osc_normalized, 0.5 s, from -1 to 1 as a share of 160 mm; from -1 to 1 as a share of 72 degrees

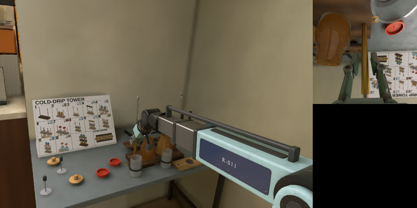R 827 4 890, 59 0 -81, -1 100 0, 26. Camera -78 466 1433, 81 -50 -32, -50 -86 9

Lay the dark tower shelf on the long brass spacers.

[-0.174, -0.204, 0.284, 0.006, 0.035, 0.007, 0.25]
